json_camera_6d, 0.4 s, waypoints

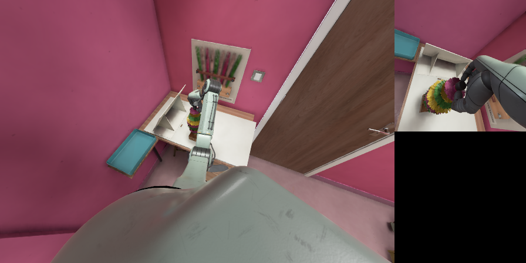R -12 -155 876, 2 56 83, -62 -65 45, 19, tips 22 29 129, 23 83 131, 8 52 90, -14 48 80. Base. Head -49 55. Camera 997, 0 -57 -82
{"arm": {"position": [-0.012, -0.155, 0.876], "rotation": [-0.788, 0.522, -0.327, -0.615, -0.647, 0.451], "gripper": 0.019, "thumb": [0.022, 0.029, 0.129], "index": [0.023, 0.083, 0.131], "middle": [0.008, 0.052, 0.090], "ring": [-0.014, 0.048, 0.080]}, "base": [0.000, 0.000, 0.000], "head": [-0.855, 0.961]}

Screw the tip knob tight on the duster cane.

{"arm": {"position": [-0.015, -0.155, 0.877], "rotation": [-0.504, 0.710, -0.492, -0.863, -0.414, 0.289], "gripper": 0.019, "thumb": [0.022, 0.029, 0.129], "index": [0.023, 0.083, 0.131], "middle": [0.008, 0.052, 0.090], "ring": [-0.014, 0.049, 0.079]}, "base": [0.000, 0.000, 0.000], "head": [-0.855, 0.961]}
